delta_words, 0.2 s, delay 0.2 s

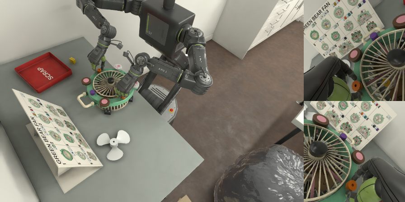R -205 828 830, 1 100 1, -63 1 -78, 13, tips 17 28 124, 16 67 125, 7 45 62, -10 42 56, -22 42 51. L -55 824 659, 0 100 0, 73 0 69, 16, tips 14 -25 124, 15 -67 126, 6 -45 63, -10 -42 56, -22 -42 51. Base. Camera 962, 9 79 60, 99 -12 0

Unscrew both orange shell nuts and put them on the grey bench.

R right 2 up 1 near 3 cw 31 tipleft 1 close 13t498501499i499496501m499498512r500499510l501497509 L right 1 down 1 near 3 cw 31 tipleft 1 close 7t502497500i500505500m500501511r500502510l501503508 B500500500
